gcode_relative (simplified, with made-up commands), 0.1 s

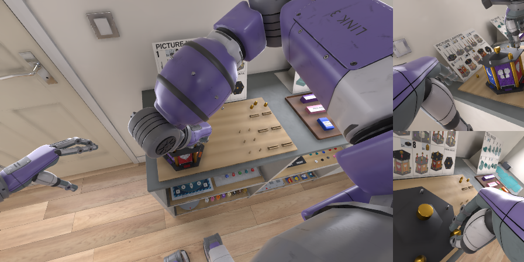R 337 -108 983, 5 -3 -100, 39 -92 5, 5, tips 14 35 124, 24 54 125, 6 55 126, -10 43 56. L 366 207 993, 12 -45 -88, -67 62 -40, 96, tips 15 12 123, 21 -106 124, 4 -106 125, -13 -107 122. Base. Head -21 55. Camera 100 -25 1400, 54 -20 -82, -35 -94 0

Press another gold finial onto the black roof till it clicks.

T1 G91 G1 X0.0 Y0.0 Z-2.7 A0.0 B0.0 C0.0 S0.0
